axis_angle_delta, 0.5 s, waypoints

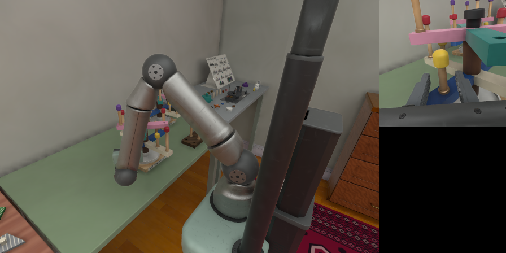R 523 33 129, 71 -70 -9, -70 -71 0, 41. Base. Camera -98 526 618, 48 -75 -46, -83 -55 4

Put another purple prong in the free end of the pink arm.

position: -6.0 4.5 3.4; rotation: 0.69 0.72 0.02 6.8
base: 0.0 0.0 0.0
